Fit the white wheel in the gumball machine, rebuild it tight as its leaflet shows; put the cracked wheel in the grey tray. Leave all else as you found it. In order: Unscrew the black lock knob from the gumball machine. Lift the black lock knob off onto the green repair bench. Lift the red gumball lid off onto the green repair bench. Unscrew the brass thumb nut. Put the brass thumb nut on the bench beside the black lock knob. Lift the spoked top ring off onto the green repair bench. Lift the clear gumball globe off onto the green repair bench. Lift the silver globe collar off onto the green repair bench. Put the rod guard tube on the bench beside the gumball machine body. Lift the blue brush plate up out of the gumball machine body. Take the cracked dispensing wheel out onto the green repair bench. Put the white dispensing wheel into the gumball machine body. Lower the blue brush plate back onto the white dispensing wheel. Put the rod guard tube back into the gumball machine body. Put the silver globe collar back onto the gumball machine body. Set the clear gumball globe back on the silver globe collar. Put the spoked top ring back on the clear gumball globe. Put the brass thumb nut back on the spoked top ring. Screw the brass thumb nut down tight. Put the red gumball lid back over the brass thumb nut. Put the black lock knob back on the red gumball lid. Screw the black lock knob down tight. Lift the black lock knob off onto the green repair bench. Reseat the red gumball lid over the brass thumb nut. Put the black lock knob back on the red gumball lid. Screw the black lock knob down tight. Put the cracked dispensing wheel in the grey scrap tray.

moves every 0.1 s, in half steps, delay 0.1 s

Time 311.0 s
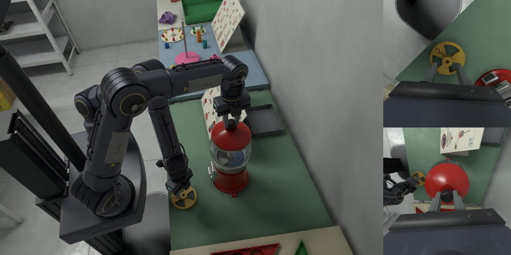C550 R518675397500600500598500518028e452596359 L465752374500600500564500577048e454625410

R498500501500610500500
R498500501500610500500
R498500501500602500512
R498500501500560500500
R498500501500514500500
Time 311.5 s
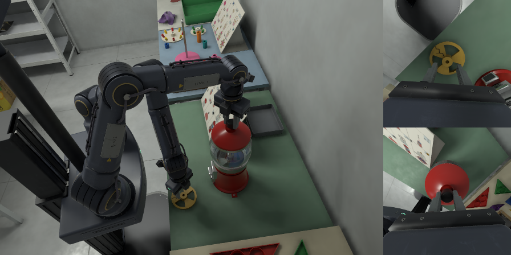C550 R518675397500600500570500428031e448597367 L465752375500600500564500577048e454625410

R498500501500456500500
R496498501500410500500
R498498501500390500500
R498498501500388500500
R497498499500388500500
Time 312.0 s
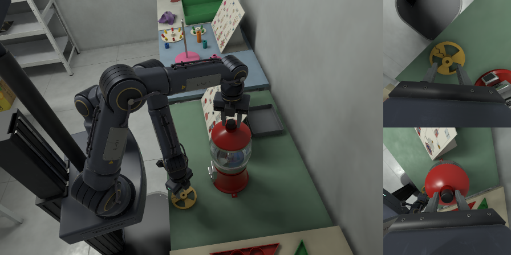C550 R518675397500600500600500495040e451597361 L465752374500600500564500577048e454625410

R496498499500390500500
R496498501500388500500
R498498501500390500500
R498500501500388500500
R498500501500390500500
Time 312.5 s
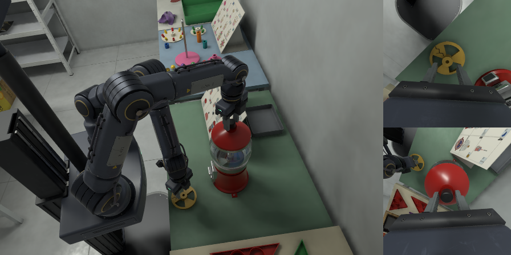C550 R518675397500600500563500578040e454597355 L465752374500600500564500577048e454625410

R496498501500390500500
R496498501500388500500
R498498501500388500500
R498498501500388500500
R498498501500388500500
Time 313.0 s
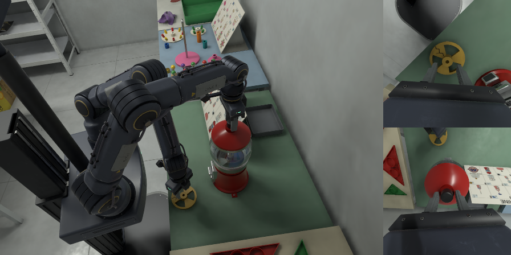C550 R518675397500600500455500589040e459598348 L465752374500600500564500577048e454625410

R496500501500388500500
R498500501500392500500
R498498501500388500500
R496498501499388498500
R496500501499390498500
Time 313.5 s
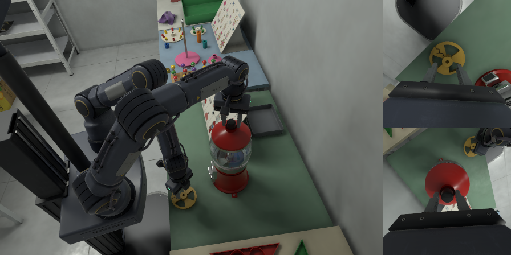C550 R518675397500600500400500505040e463600343 L465752374500600500564500577048e454625410

R496498501500390500500
R498498501500388500500
R498500501500386500500
R498500501500386500500
R498498501500388500500
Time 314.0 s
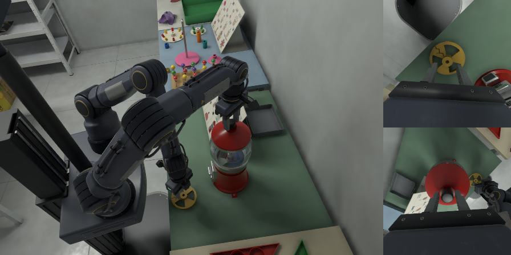C550 R518675397500600500445500416040e467603339 L465752374500600500564500577048e454625410

R498498501499390498500
R496498501499388498500
R496498501500396500478
R496500501500436500500
hold
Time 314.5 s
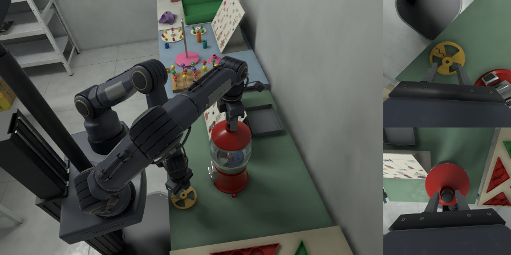C550 R518675397500600500531500405032e470606336 L465752374500600500564500577048e454625410

R496498501
hold
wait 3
R496498501500548500500
R496498501500594500500
R496498501500610500500
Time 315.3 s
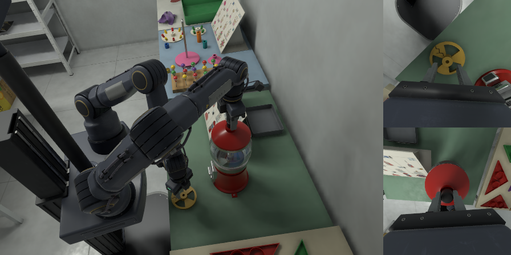C550 R518675397500600500509500400029e469605337 L465752374500600500564500577048e454625410

R496498501500612500500
R496498501500612500500
R497498503500612500500
R497498503500610500500
R497498503502612499500
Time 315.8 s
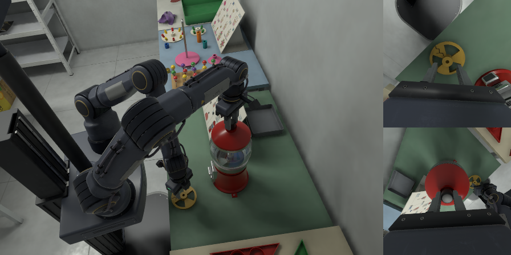C550 R518675397500600500419500442029e465602341 L465752374500600500564500577048e454625410

R497498503502614499500
R497498503500612500500
R499498503500610500500
R499498503502612499500
R499498503500614500500
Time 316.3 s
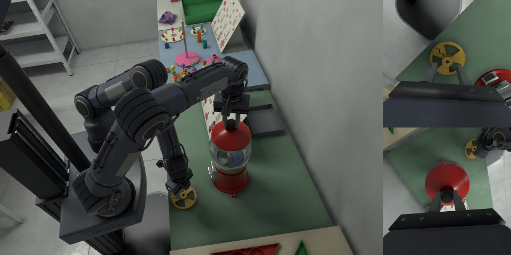C550 R518675397500600500409500541029e461599346 L465752374500600500564500577048e454625410

R499498503500612500500
R499498503500612500500
R499498503500610500500
R499498503499610498500
R499498503499612498500
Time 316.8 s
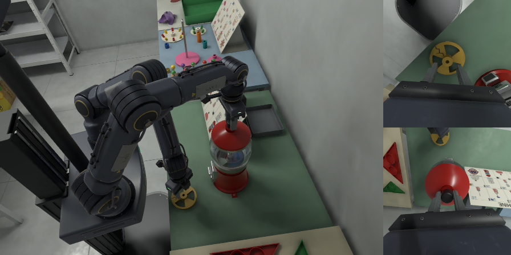C550 R518675397500600500490500600029e457598351 L465752374500600500564500577048e454625410

R499498503499612498500
R498498501499610498500
R498498501500612500500
R498498501500610500500
R498498501500614500500
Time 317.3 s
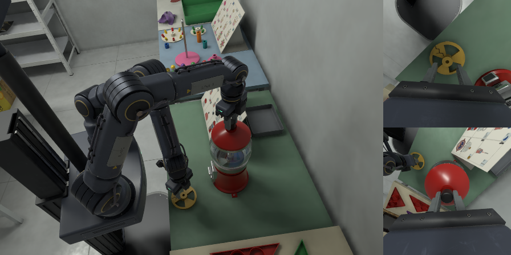C550 R518675397500600500581500559029e453597357 L465752374500600500564500577048e454625410

R498498501500614500500
R498498501500610500500
R498498501500612500500
R498498501500614500500
R498498501500604500511
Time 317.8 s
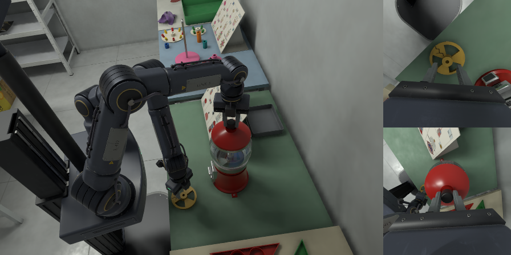C550 R518675397500600500595500470029e450596363 L465752374500600500564500577048e454625410

R498498501500564500500
R498498501500516500500
R498498501500456500500
R498498501500410500500
R497500499498390501500
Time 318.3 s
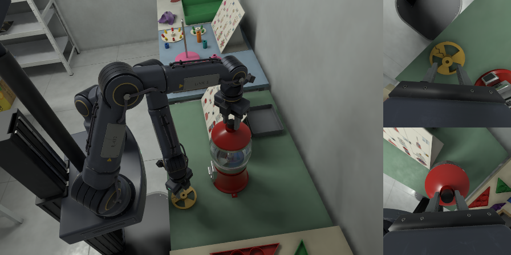C550 R518675398500600500584500445040e449597364 L465752374500600500564500577048e454625410

R496498499498388501500
R496498501500388500500
R498498501500388500500
R497500499500388500500
R498498501500388500500
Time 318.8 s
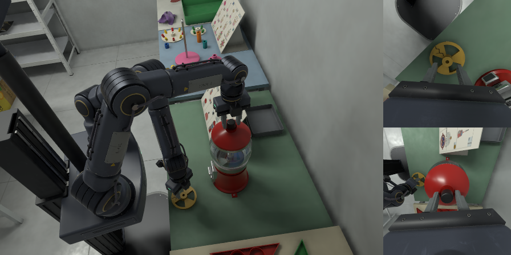C550 R518675397500600500589500545040e454597357 L465752374500600500564500577048e454625410

R496498501500386500500
R496498501500388500500
R496500499500390500500
R498500501500388500500
R498498501500388500500
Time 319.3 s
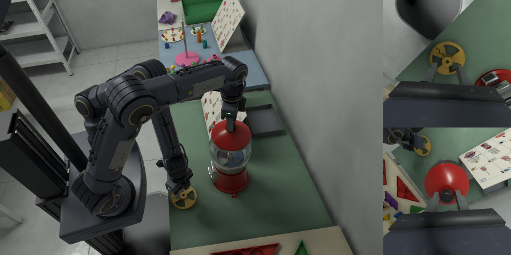C550 R518676397500600500505500600040e458598350 L465752374500600500564500577048e454625410

R498498501500392500500
R498498501500390500500
R498498501499390498500
R496498501499388498500
R496500501498388501500
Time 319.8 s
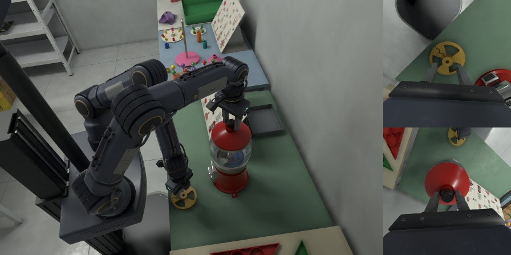C550 R518675397500600500416500555040e461599345 L465752374500600500564500577048e454625410

R498500501498390501500
R498500501500388500500
R496498501500388500500
R496498501500390500500
R498498501500388500500
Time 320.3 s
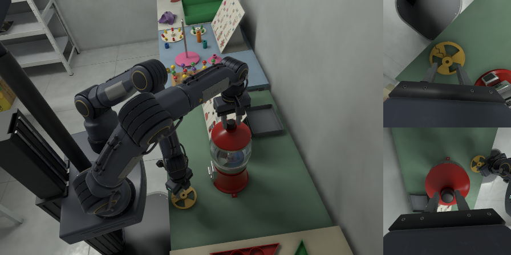C550 R518675397500600500410500456040e466602341 L465752374500600500564500577048e454625410

R498498501500388500500
R498498501500390500500
R496498501500388500500
R496500501500390500500
R498500501500398500479
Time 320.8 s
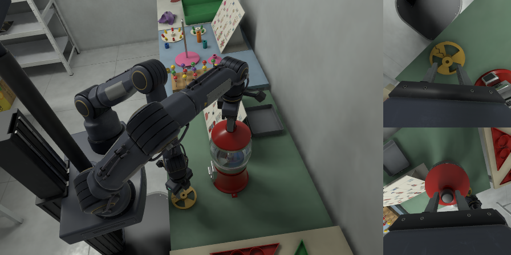C550 R518675397500600500494500400040e470606337 L465752374500600500564500577048e454625410

R498498501502436499500
hold
R496498501
hold
hold
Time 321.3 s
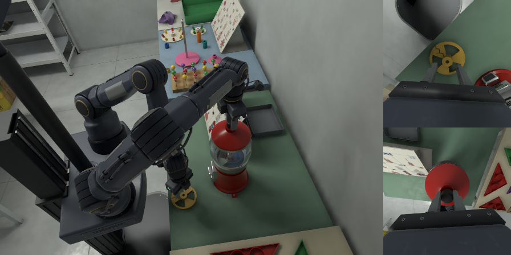C550 R518675397500600500532500405029e471607335 L465752374500600500564500577048e454625410

hold
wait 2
R496498501500546500500
R496498501500592500500
R496500501500610500500
R496500501500612500500
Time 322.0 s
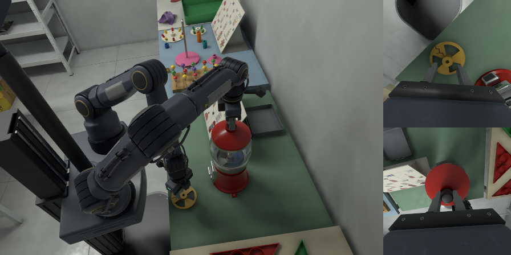C550 R518675397500600500479500402029e468604337 L465752374500600500564500577048e454625410

R496500501500614500500
R496500501500612500500
R497500503500612500500
R497500503500610500500
R497500503500610500500
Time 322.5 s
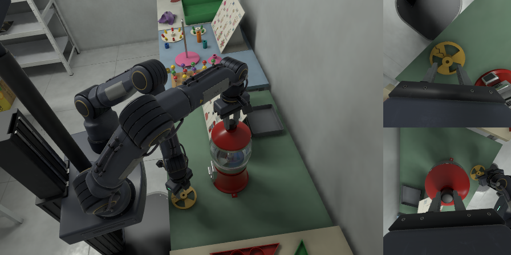C550 R518675397500600500405500470029e464601342 L465752374500600500564500577048e454625410

R497500503500610500500
R497500503500610500500
R499500503500612500500
R499500503500612500500
R499500503502612499500
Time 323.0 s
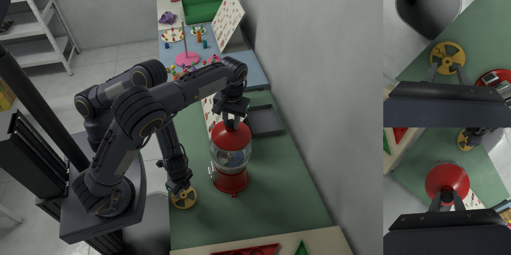C550 R518676397500600500425500567029e460599347 L465752374500600500564500577048e454625410

R499500503502614499500
R499500503500612500500
R499500503500610500500
R501500502502610499500
R501500502502612499500
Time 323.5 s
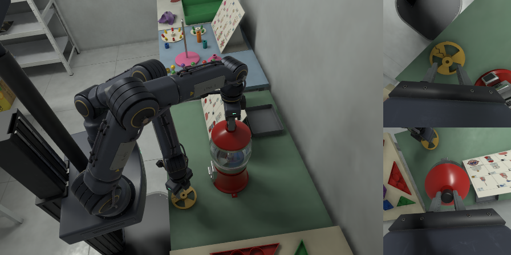C550 R518676397500600500521500598029e457597352 L465752374500600500564500577048e454625410

R501500502502612499500
R500500500502612499500
R500500500499612498500
R500500500499612498500
R500500500499612498500
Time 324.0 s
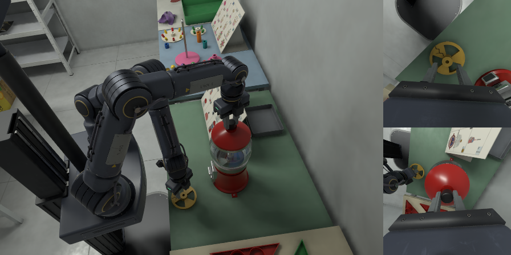C550 R518676398500600500595500531029e453597359 L465752374500600500564500577048e454625410

R498500501499610498500
R498500501500612500500
R498500501500612500500
R497500499499602498512
R497500499499566498500
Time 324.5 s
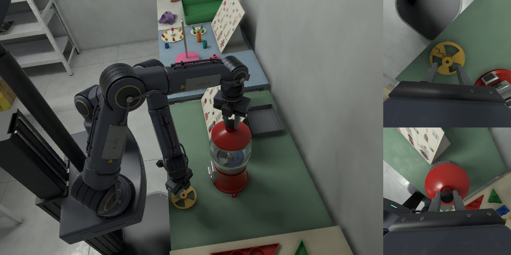C550 R518676397500600500576500435029e449597366 L465752374500600500564500577048e454625410

R497500499500514500500
R496500501500456500500
R498498501499410498500
R498498501499390498500
R498498501500388500500
